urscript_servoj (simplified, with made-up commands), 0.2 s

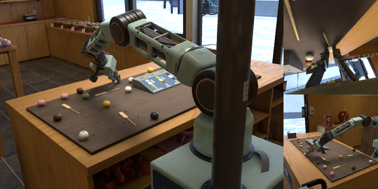R joints 0 68 -12 48 -43 43 -97, 816 -233 35, 40 -63 -66, 85 53 0, 14. Torso joints 300. Base. Camera -352 532 468, 74 -58 -35, -63 -77 -5
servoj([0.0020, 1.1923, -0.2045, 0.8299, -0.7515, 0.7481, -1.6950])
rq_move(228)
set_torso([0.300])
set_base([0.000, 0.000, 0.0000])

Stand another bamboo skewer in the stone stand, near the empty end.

servoj([0.0049, 1.1977, -0.2012, 0.8228, -0.7488, 0.7487, -1.6987])
rq_move(255)
